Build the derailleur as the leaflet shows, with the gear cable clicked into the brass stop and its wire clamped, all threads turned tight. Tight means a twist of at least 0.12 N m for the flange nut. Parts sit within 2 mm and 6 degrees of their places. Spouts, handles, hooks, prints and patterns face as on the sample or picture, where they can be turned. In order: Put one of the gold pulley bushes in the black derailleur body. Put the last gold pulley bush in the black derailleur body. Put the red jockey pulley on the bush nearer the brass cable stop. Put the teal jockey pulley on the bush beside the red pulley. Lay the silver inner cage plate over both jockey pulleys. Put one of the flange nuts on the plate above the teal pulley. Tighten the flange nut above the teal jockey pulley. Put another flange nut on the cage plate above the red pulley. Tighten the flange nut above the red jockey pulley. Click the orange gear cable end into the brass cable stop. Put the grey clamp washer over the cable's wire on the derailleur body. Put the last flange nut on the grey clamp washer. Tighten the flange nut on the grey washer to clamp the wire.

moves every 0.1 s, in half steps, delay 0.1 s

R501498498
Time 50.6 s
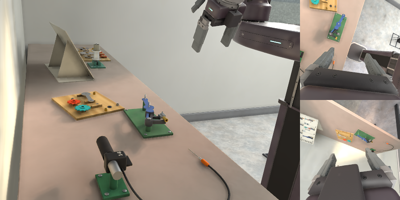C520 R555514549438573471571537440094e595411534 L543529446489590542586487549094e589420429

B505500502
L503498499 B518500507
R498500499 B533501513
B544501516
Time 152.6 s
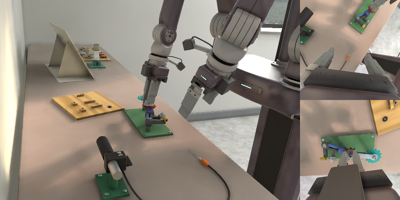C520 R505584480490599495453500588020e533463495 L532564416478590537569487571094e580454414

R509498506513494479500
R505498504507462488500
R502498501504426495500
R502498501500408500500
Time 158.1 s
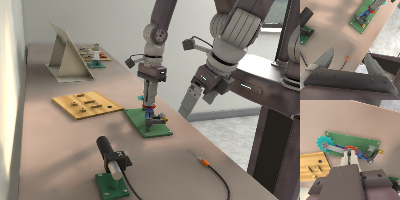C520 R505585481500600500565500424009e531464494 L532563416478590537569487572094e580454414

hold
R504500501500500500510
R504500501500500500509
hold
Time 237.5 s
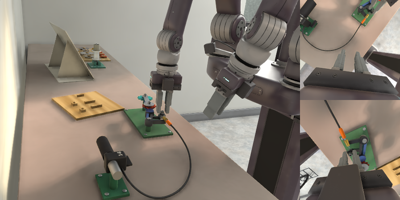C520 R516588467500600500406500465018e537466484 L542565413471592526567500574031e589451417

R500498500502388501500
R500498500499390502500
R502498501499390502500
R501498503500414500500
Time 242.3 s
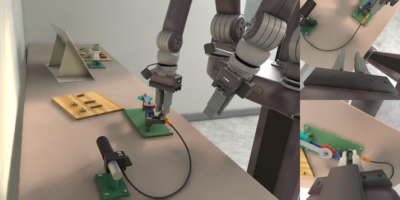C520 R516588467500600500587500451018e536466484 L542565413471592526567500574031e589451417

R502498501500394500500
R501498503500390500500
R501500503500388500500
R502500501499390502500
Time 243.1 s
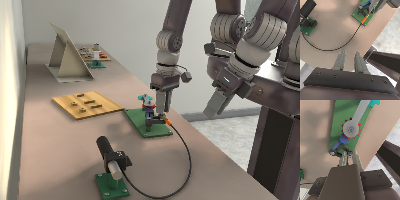C520 R516588467500600500547500588018e537466484 L542565413471592526567500574031e589451417

R502498501500390500500
R502498501500390500500
R501498503499390502500
R501500503499390502500
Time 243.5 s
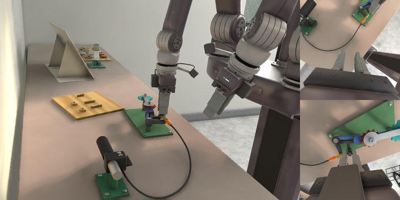C520 R516588467500600500469500595018e537466484 L542565413471592526567500574031e589451417

R502500501502390501500
R500498500502388501500
R500498500500390500500
R501498503500390500500
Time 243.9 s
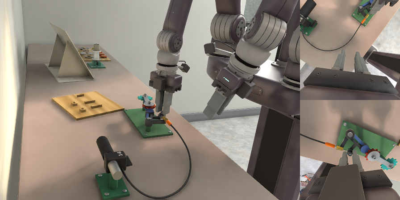C520 R516588467500600500410500544018e537466484 L542565413471592526567500574031e589451417

R501498503499390502500
R502498501499388502500
R502500501501388503500
R502500501502390501500
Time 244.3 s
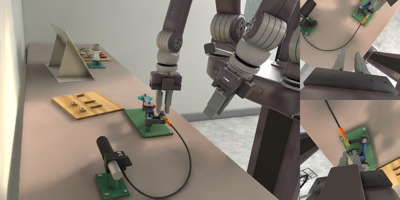C520 R516588467500600500406500465018e537466484 L542565413471592526567500574031e589451417

R502498501500390500500
R500498500500390500500
R501498503499388502500
R501498503499396502500
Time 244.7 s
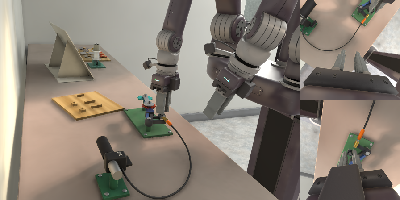C520 R516588467500600500460500408018e537466484 L542565413471592526567500574031e589451417

R502498501499434502500
R502500501500476500500
R502500501500496500500
R499498502500500500482
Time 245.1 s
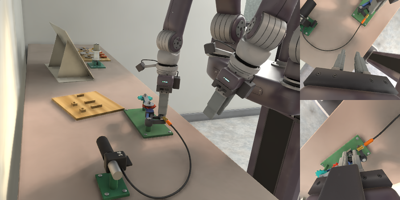C520 R516588467500600500489500401018e537466484 L542565413471592526567500574031e589451417

hold
R501498503
hold
R501498503500508500500
R501498503500544500500
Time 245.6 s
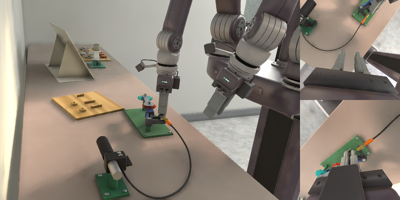C520 R516588467500600500488500401009e537466484 L542565413471592526567500574031e589451417

R501498503500584500500
R501498503500606500500
R501498503500610500500
R501498503500610500500
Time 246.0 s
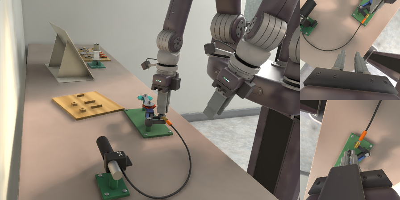C520 R516588467500600500434500425009e537466484 L542565413471592526567500574031e589451417

R501498503498608499500
R501498503498610499500
R501498503499610497500
R501498503501610498500
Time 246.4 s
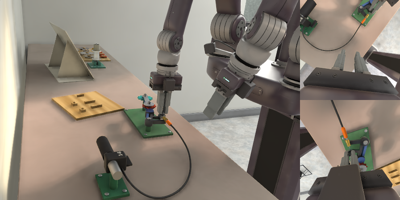C520 R516588467499600500400499495009e537466484 L542565413471592526567500574031e589451417

R501498503501610498500
R501498503500610500500
R501498503498610499500
R501498503498610499500
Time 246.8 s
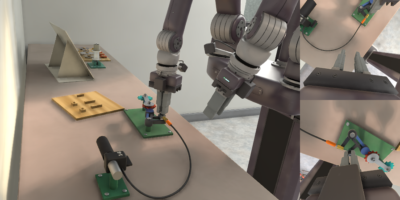C520 R516588467500600501426500568009e537466484 L542565413471592526567500574031e589451417

R501498503500610500500
R501498503500612500500
R501498503498610499500
R501498503498600499500
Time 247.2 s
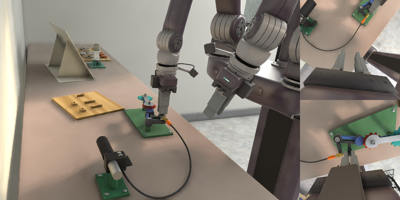C520 R516588467500600501497499600009e537466484 L542565413471592526567500574031e589451417

R501498503500588500500
R501498503500572500500
R501498503500560500500
R501498503498550499500
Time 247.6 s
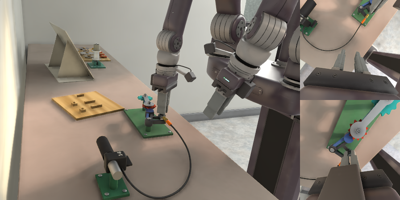C520 R516588467500600500554500584009e537466484 L542565413471592526567500574031e589451417

R501498503500542500500
R501498503500536500500
R504498501500530500500
R504498501500524500500
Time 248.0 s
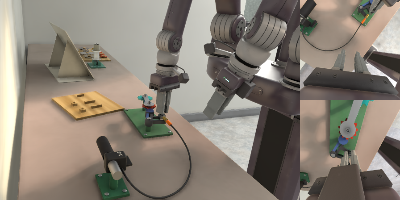C520 R516588467500600500576500566010e537466484 L542565413471592526567500574031e589451417

R502498501500518500500
R501498503500512500500
hold
hold
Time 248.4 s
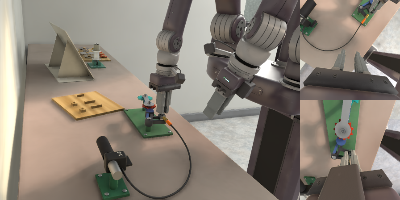C520 R516588467500600500582500557010e537466484 L542565413471592526567500574031e589451417

hold
hold
R501498503500500500510
hold
hold
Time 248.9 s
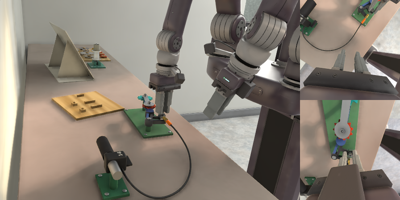C520 R516588467500600500582500557020e537466484 L542565413471592526567500574031e589451417

hold
R502490501
R501472503
R498444510499492502530
R494416521497478503500
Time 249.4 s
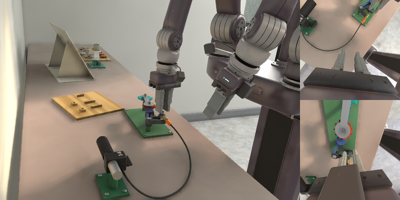C520 R516584467500600500582500557023e539462487 L542565413471592526567500574031e589451417

R489404532496460505500
R486406540497438507500
R485422542500430511500
R488438536500432511500
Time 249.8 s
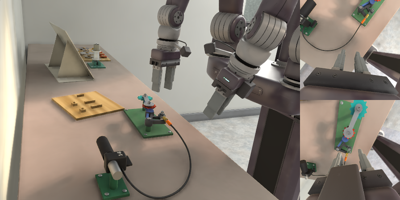C520 R514565474496600496559505581050e550451500 L542565413471592526567500574031e588451417

R490458526501448509500
R494476515502468505500
R497490507503486503500
hold
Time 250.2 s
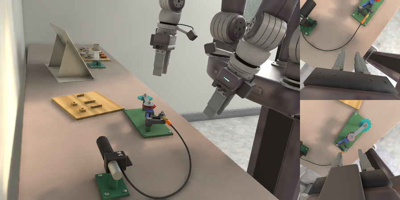C520 R512558478492600495529507595050e555448505 L543565413471592526567500574031e589451417

hold
R502498501500500500500
hold
hold
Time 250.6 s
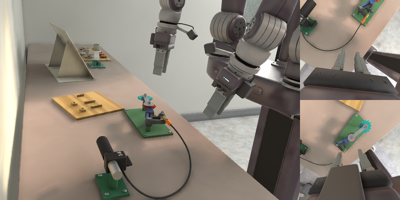C520 R512558479492600495529507596050e555448505 L542565413471592526567500574031e589451417

hold
hold
hold
hold
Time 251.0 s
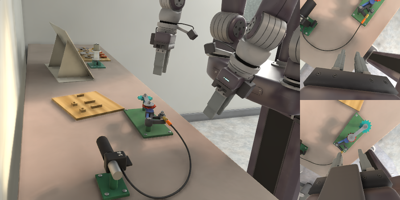C520 R512558479492600495529507596050e555448505 L542565413471592526567500574031e589451417

hold
hold
hold
hold
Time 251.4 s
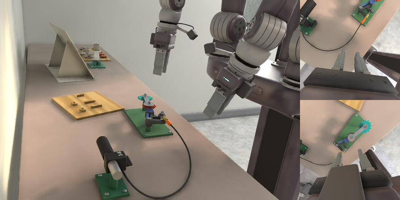C520 R512558479492600495529507596050e555448505 L542565413471592526567500574031e589451417

done
